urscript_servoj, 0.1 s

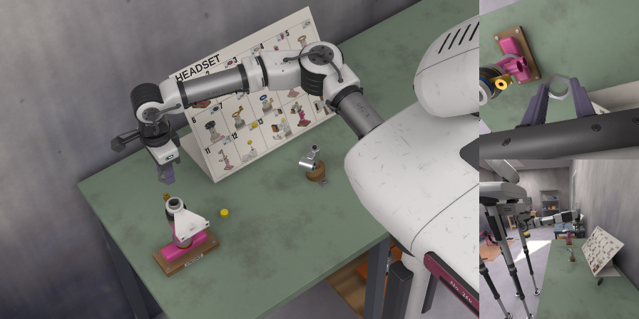R joints 12 99 -93 84 -81 88 -16, 745 288 172, 1 0 -100, 100 -5 1, 33. Torso joints 667. Base. Camera -290 649 1398, 59 -31 -75, -56 -83 -9
servoj([0.2154, 1.7335, -1.6296, 1.4664, -1.4087, 1.5277, -0.2748])
rq_move(179)
set_torso([0.667])
set_base([0.000, 0.000, 0.0000])

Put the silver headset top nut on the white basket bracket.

servoj([0.2165, 1.7448, -1.5844, 1.5047, -1.3975, 1.5675, -0.6936])
rq_move(254)
set_base([0.000, 0.000, 0.0001])
